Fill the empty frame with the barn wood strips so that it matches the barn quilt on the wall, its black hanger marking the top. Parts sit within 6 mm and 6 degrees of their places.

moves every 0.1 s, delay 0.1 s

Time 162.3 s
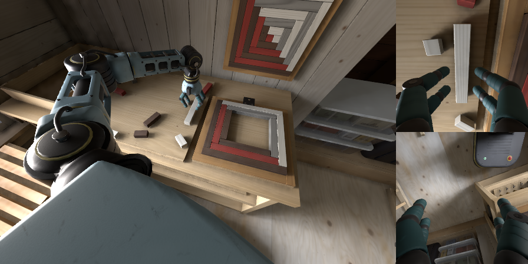C555 R608585228500600500421500562112t519434631i519566631m481566631r481434631e602552155 L494621375500600500595500469040t518528631i519472631m481472631r481528631e430554335 E538555

L499521500
L499518499t500495500i500505500m500505500r500495500
L499513499
Lt500495500i500505500m500505500r500495500
Lt500495500i500505500m500505500r500495500
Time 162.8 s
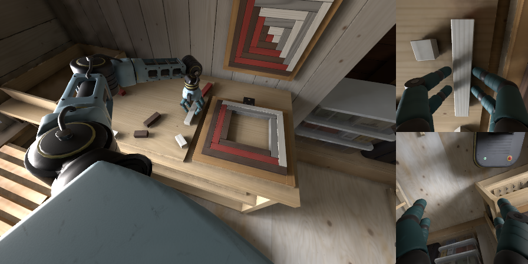C555 R608585228500600500421500562112t519434631i519566631m481566631r481434631e602552155 L494628375500600500595500469031t518523631i519477631m481476631r481523631e431557335 E538555

Lt500495500i500505500m500505500r500495500
L500500499t500498500i500505500m500505500r500495500
Lt500498499i500505498m500505498r500495498
Lt500493498i500513496m500512496r500488496
Lt500488496i500519493m500519493r500481493
L499495500t500487495i500520492r500480492
L499486500m500519493
L504475498501499500500t500488496r500481493
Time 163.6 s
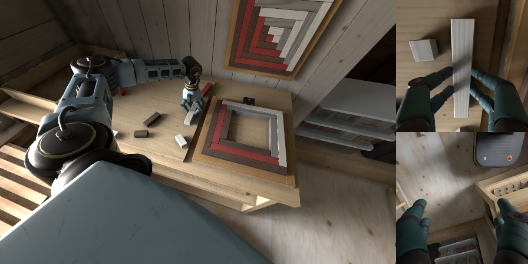C555 R608585228500600500421500562112t519434631i519566631m481566631r481434631e602552155 L494628375500600500595500469024t518520630i519480631m481480631r481520631e430557335 E538555

L511466496500497500500e505490503
L520467493500492500500e511490505
L528473492500485500500e518492507
L533483490500479500500e525496509
L535491490500476500500
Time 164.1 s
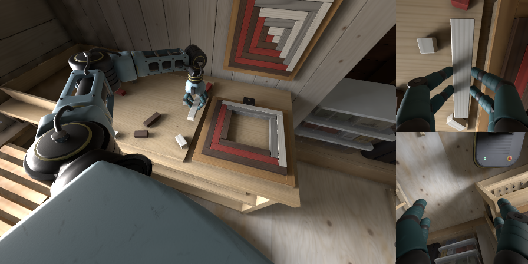C555 R608585228500600500421500562112t519434631i519566631m481566631r481434631e602552155 L501617373500600500598500479024t518520630i519480631m481480631r481520631e435554337 E538555

L535496490500475500500
L535498490500476500500
L535498490500476500500
L535499490500476499500
L535499490500475499500
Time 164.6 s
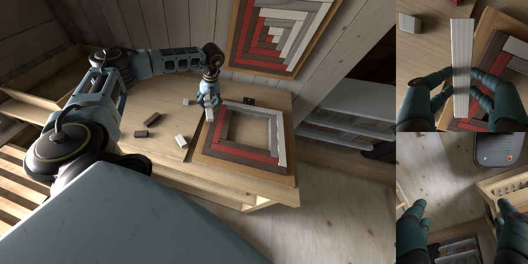C555 R608585228500600500421500562112t519434631i519566631m481566631r481434631e602552154 L514615370499600500599501511024t518520630i519480631m481480631r481520631e444554339 E538555

L535499489501475499500
L535499489501475500500
L535499490501475500500
L535500490500475500500
L535500490500475499500
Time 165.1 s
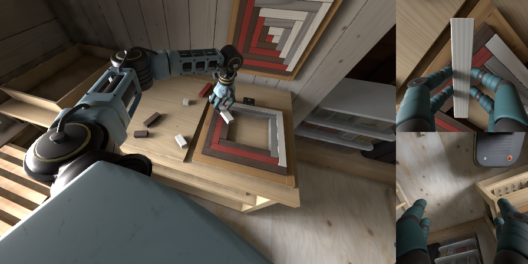C555 R608585228500600500421500562112t519434631i519566631m481566631r481434631e601552154 L530615365500600500587500548024t518520630i519480631m481480631r481520631e459555340 E538555

L535501490500476499500
L535502490501476499500
L535503490501476500500
L535504490501475500500
L534504489500475500500
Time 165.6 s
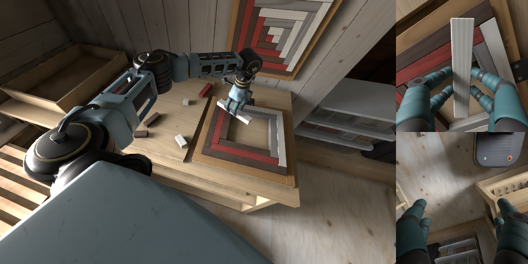C555 R608585228500600500421500562112t519434631i519566631m481566631r481434631e601552154 L543616362500600500568500573024t518520630i519480631m481480631r481520631e471556338 E538555

L534504489500475499500
L532504490500477499500
L528503492501480499500
L523502493501484499500
L517500495501488500500
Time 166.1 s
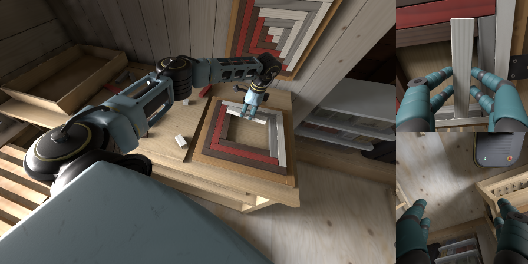C555 R608585228500600500421500562112t519434631i519566631m481566631r481434631e601552154 L558618358500600500539500592024t518520630i519480631m481480631r481520631e485557333 E538555

L511499496500492500500
L505499498
hold
hold
hold
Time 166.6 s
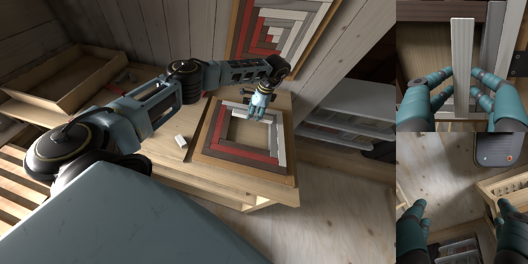C555 R608585228500600500421500562112t519434631i519566631m481566631r481434631e601552154 L563618356500600500528500596024t518520630i519480631m481480631r481520631e491557330 E538555

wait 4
L498504500
L498509500
L499514500
L499514500
L499514500
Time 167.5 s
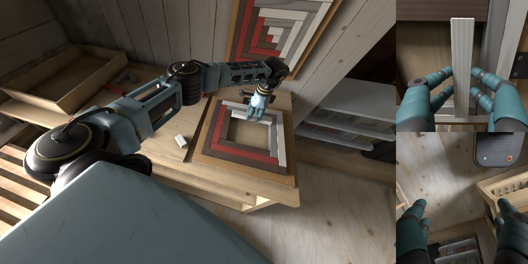C555 R608585228500600500421500562112t519434631i519566631m481566631r481434631e601552154 L563621357500600500528500596024t518520630i519480631m481480631r481520631e491558330 E538555

L498513500
L498512500
L499510500501500499500
hold
hold
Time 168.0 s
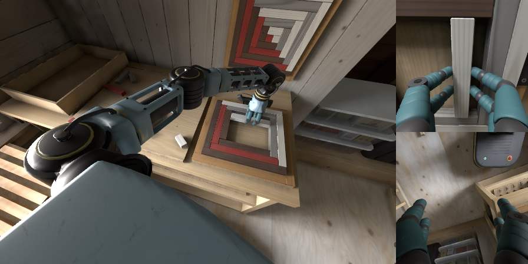C555 R608585228500600500421500562112t519434631i519566631m481566631r481434631e601552154 L563627357500600500528500596024t518520630i519480631m481480631r481520631e492561329 E538555

hold
hold
L498500499t500495499i500510497m500510497r500490497
L498499498501500500500t500501500i500501500m500499500r500499500
L498498497507500498500t500502500i500498500m500498500r500502500
L498496496515500496500t500503500i500496500m500496500r500503500
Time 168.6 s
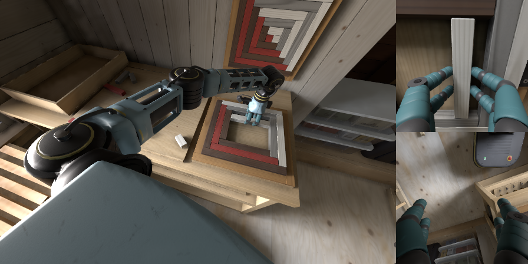C555 R608585228500600500421500562112t519434631i519566631m481566631r481434631e601552154 L563627356500600501528499596027t518522631i519479631m481478631r481521631e491561329 E538555

L498495497521500494500
L498495498523500493500e480489512
L500496504518500494500i500498500r500502500e488491507
L501497509512500496500t500501500
L503498514506500498500
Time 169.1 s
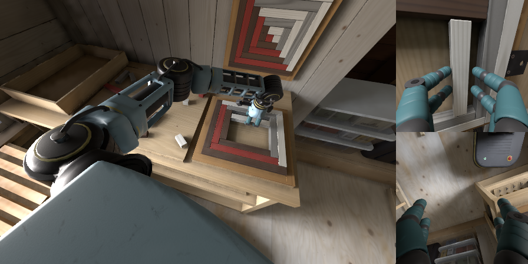C555 R608585228500600500421500562112t519434631i519566631m481566631r481434631e601552155 L563625358509595529527469591033t518524631i519475631m481475631r481524631e484557334 E538555

L503499515r500501500
L502499512
L501499508
L500499504
hold
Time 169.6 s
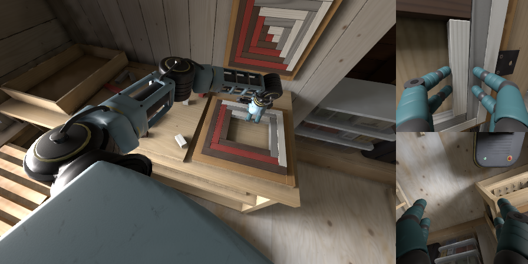C555 R608585228500600500421500562112t519434631i519566631m481566631r481434631e601552155 L564625362509595531526467591034t518525631i519474631m481475631r481525631e485557333 E538555

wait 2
L498499499
L498497497
L497489497
L495481497498500500500
L482475498495500501500
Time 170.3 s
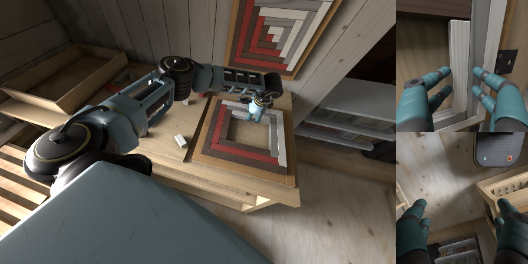C555 R608585228500600500421500562112t519434631i519566631m481566631r481434631e601552155 L564623362509594531526467591035t518525631i519474631m481475631r481525631e484557333 E538555

L467476496491500503500t500503500i500498500m500497500r500503500
L449482496488501504500
L437490495485501505500
L430496494483501505500m500499500
L428499494483501505500
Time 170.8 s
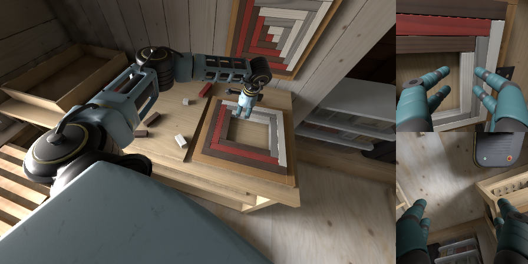C555 R608585228500600500421500562112t519434631i519566631m481566631r481434631e601552155 L548616360506598518528481594039t518528631i519472631m481472631r481528631e471553338 E538555

L427500493485501505500
L427501493488501504500
L427500492492500503500
L427500492495500502500
L427500491
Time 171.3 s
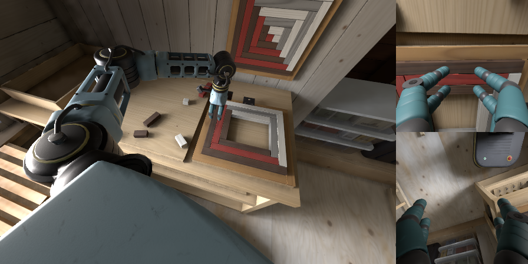C555 R608585228500600500421500562112t519434631i519566631m481566631r481434631e601552154 L516616357501600501529498596039t518528631i519472631m481472631r481528631e440553338 E538555

L427500491499501501500
L427501491499501501500
L427501492
L427501492499501501500
L427500491
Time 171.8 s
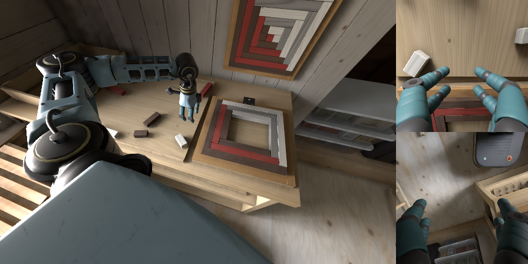C555 R608585228500600500421500562112t519434631i519566631m481566631r481434631e602552155 L486616354501600501531499595039t518528631i519472631m481472631r481528631e414552326 E538555

L427500491499501501500
L427500491
L427500491499501501500
L427500491e466495445
L427500491500501501500
